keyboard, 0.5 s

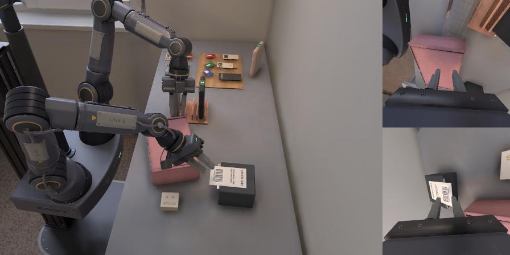R 48 764 626, 69 72 -9, -71 70 10, 26. L -50 742 867, -6 90 -44, 98 13 15, 29. Base. Camera 876, 0 69 73, 100 0 0

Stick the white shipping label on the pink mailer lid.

R> d2 s1 q1 L> a1 w1 x29
